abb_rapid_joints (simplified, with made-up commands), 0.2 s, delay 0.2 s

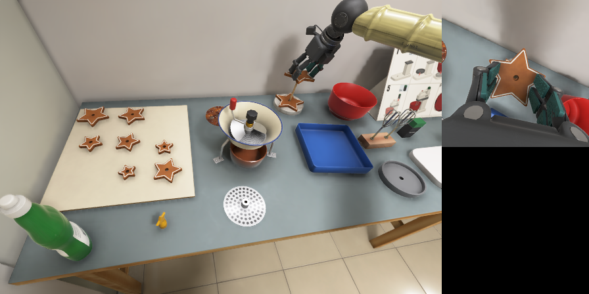R joints 150 58 30 87 109 68 23, 802 -599 174, 36 -6 -93, -16 -99 0, 68. Torso joints 542. Base. Camera 314 38 555, 55 -35 -76, -45 -89 8
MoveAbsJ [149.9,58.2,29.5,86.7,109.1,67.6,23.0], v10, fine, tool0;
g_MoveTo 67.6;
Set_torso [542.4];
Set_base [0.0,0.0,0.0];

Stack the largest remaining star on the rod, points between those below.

MoveAbsJ [149.5,58.5,29.3,86.8,108.7,67.0,22.9], v40, fine, tool0;
g_MoveTo 65.8;
